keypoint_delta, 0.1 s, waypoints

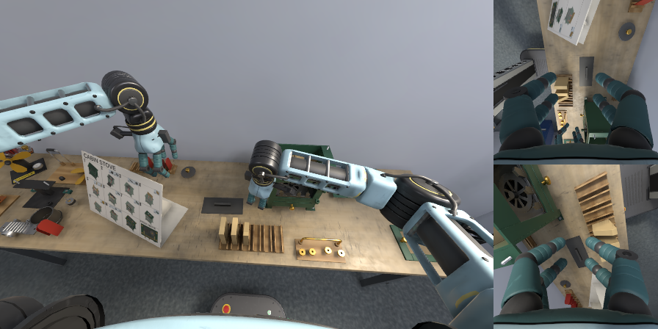R 47 520 299, 2 99 15, -41 14 -90, 27, tips 18 -22 131, 19 22 131, -19 22 131, -19 -22 131. L -244 401 338, 0 100 0, 6 0 100, 55, tips 18 36 131, 19 -35 131, -19 -36 131, -19 36 131. Base. Camera 787, 0 77 64, 100 0 0

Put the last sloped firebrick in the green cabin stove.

R458529480522506458486498502i500500500m500500499r500500500 L499500499503500505501500497t500500500i500500500m500500500r500500500 B499501500
